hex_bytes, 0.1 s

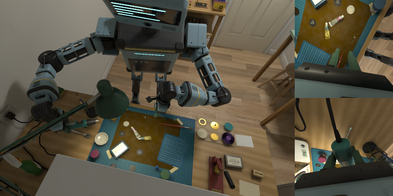R -410 858 379, 15 99 6, -28 -2 96, 45. L 79 857 476, -23 97 -8, 3 9 100, 28. Base. Camera 1760, 3 83 56, 100 -3 0

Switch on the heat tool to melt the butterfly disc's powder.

75C7D98268088797F6AF292882387D81F86572ABE9800800800
